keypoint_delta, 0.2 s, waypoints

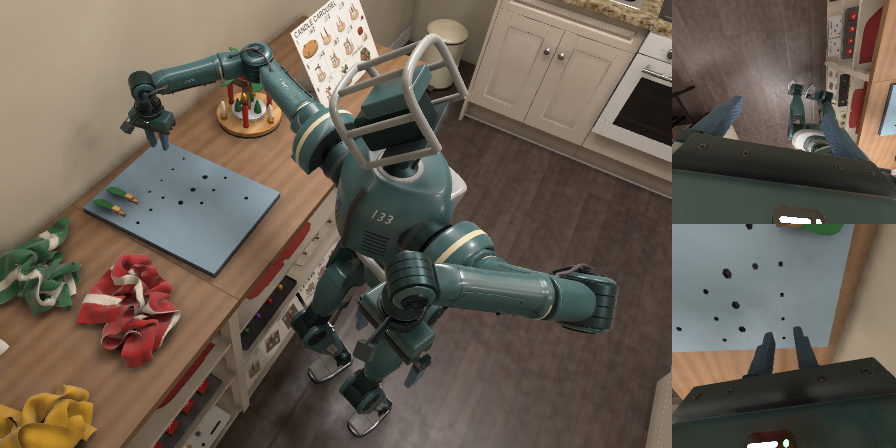R -421 1085 1130, 2 100 5, -96 0 28, 27. L 142 783 373, 0 100 0, -61 0 79, 110. Base. Camera 1232, 6 78 62, 100 -8 0

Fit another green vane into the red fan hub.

R484512476498500511494500483 L500500500 B500500500
